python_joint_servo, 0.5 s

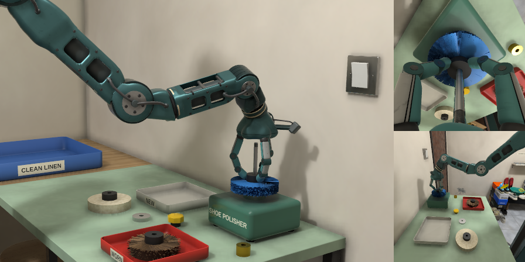R joints -11 38 67 21 -72 148, 623 145 141, 0 0 -100, -73 -68 0, 34, tips 0 -25 152, 21 12 152, -23 13 152. Torso joints 746. Base. Camera 305 -1165 479, 13 98 -17, 99 -13 1
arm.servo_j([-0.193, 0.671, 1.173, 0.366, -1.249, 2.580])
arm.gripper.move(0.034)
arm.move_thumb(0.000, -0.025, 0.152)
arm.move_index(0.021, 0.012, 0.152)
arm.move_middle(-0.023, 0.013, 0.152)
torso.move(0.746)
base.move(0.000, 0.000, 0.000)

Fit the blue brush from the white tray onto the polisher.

arm.servo_j([-0.193, 0.664, 1.157, 0.372, -1.224, 2.558])
arm.gripper.move(0.038)
arm.move_thumb(0.000, -0.028, 0.152)
arm.move_index(0.024, 0.014, 0.152)
arm.move_middle(-0.024, 0.014, 0.152)
